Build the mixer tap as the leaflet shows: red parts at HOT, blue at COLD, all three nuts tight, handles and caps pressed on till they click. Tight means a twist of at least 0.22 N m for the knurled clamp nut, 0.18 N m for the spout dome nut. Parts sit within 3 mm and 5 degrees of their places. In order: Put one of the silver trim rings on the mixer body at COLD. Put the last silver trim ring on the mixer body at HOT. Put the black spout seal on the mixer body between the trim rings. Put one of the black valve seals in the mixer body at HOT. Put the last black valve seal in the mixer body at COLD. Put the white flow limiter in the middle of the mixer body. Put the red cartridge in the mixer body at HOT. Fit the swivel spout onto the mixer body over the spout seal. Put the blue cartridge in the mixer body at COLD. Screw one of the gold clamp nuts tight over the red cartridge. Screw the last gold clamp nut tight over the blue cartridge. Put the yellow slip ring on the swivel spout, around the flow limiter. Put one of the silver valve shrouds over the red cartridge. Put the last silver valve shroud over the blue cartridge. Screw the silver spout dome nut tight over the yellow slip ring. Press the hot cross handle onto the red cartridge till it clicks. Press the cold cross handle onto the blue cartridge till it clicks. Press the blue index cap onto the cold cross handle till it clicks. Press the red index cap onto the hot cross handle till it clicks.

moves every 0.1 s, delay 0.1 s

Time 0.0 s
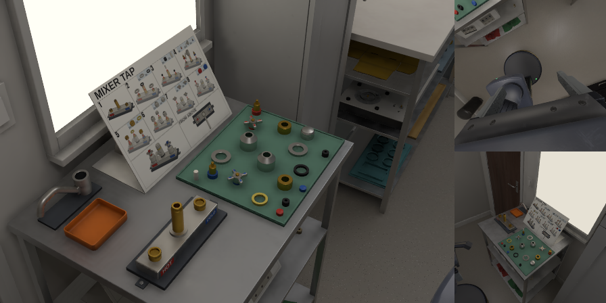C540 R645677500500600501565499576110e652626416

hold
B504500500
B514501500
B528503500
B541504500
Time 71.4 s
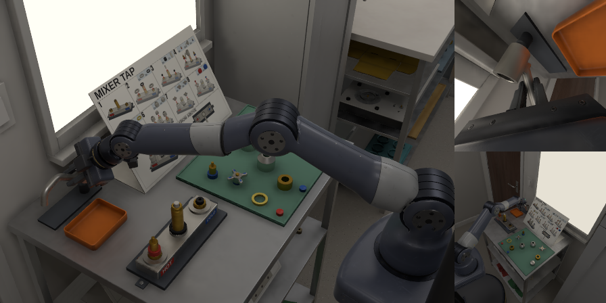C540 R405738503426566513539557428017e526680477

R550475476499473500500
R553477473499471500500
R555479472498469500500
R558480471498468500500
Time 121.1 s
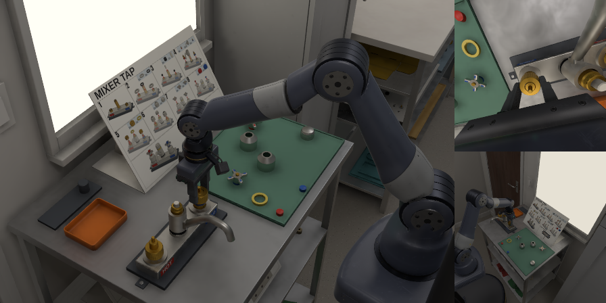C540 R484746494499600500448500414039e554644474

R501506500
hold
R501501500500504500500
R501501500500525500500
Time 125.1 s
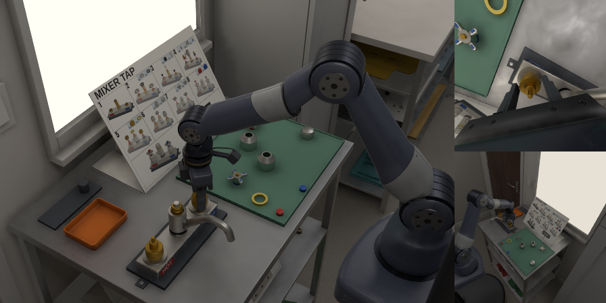C540 R484749494499600500532500405049e552645474

R502499500500445500500
R501499500500445500500
R501500500500445500500
R501500501500444500500
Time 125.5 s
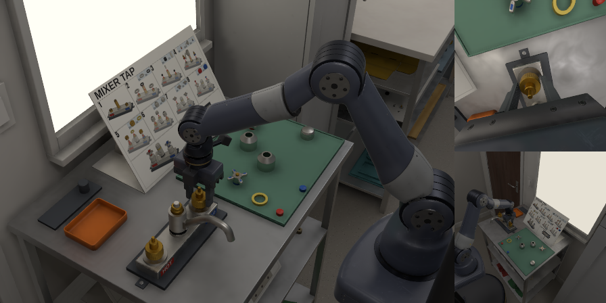C540 R484749494499600500591501458045e552645474

R501499501500445500500
R501499500500446500500
R502499500500445500500
R502499500500444500500
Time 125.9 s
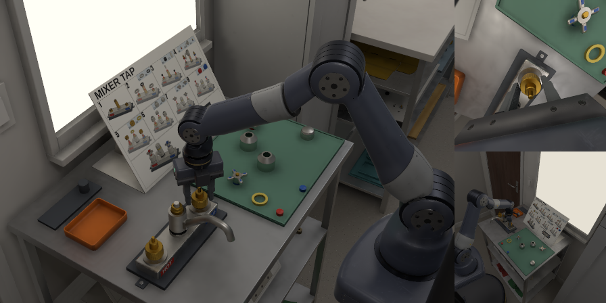C540 R484749494499600501588500548045e553645474

R501499500500445500500
R501500500500445499500
R501500500500446499500
R501499500499444500500
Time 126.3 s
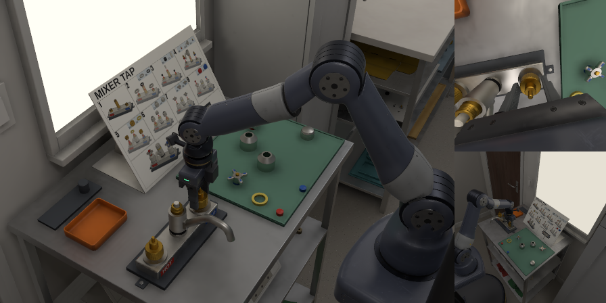C540 R484749494500600501523499597045e552645474

R501499500499445500500
R501499501500445500500
R501500500500445500500
R501500500500445500500
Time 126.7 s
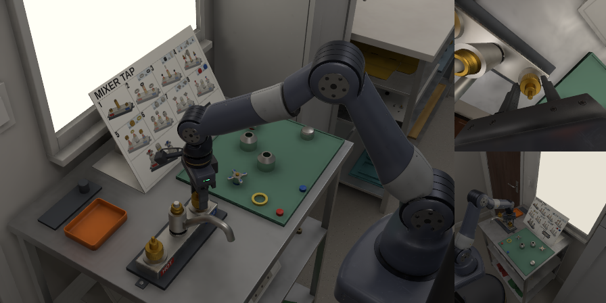C540 R484749494500600500453500588045e552645474

R502500500500445500500
R502499500500444500500
R501499500500445500500
R501499501499449500477
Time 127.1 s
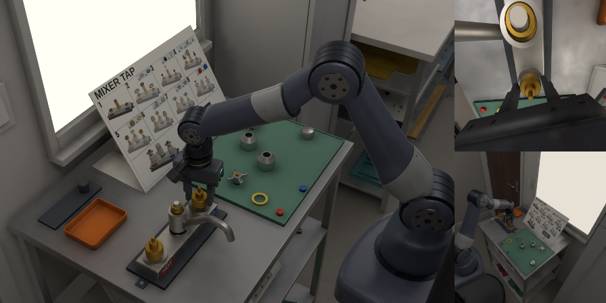C540 R484749494500600501403500524045e552645474

R501499501499469500500
R501499500500489501500
hold
R501499500500504500500
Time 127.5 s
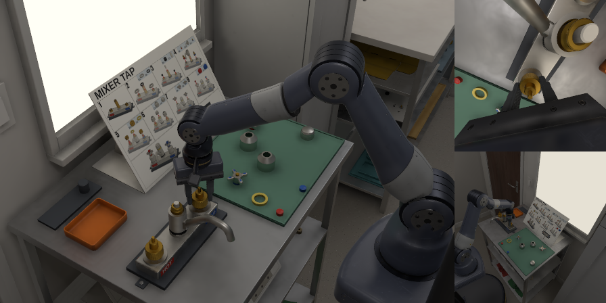C540 R484749494500600500403500476039e552645474

R501499500500523500500
R501500500500543501500
R501500500500553500500
R501500500500555500500
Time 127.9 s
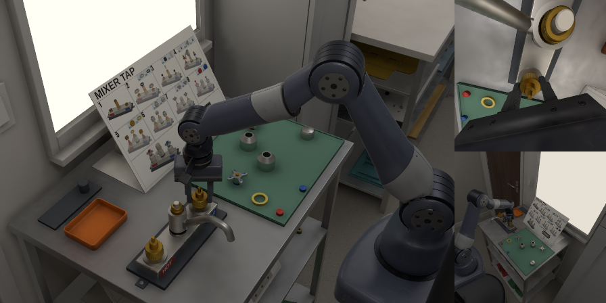C540 R484749494500600500400500509039e552645474

R501500500501554500500
R501500500501555500500
R501500500500555500500
R501500500500555500500
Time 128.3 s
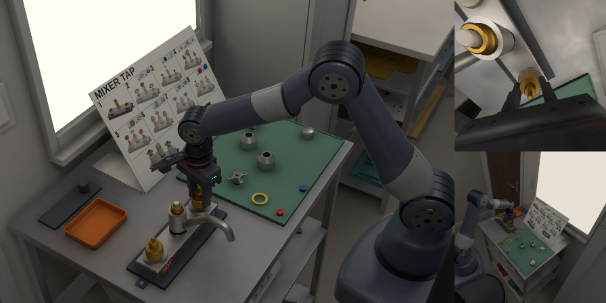C540 R484749494500600500448500585039e552645474

R501500500501555500500
R501500500501555500500
R501500500501555500500
R501500500501554500500
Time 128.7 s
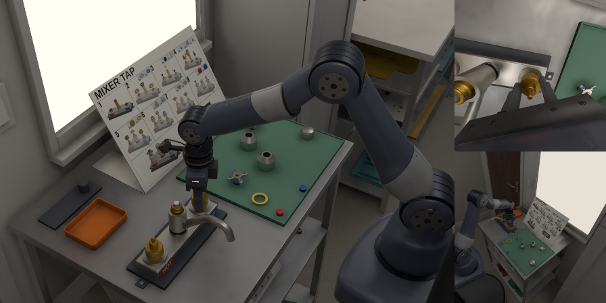C540 R484749494500600500518500598039e552645474

R501500500501554500500
R501500500501555500500
R501500500501555500500
R501500500501555499500
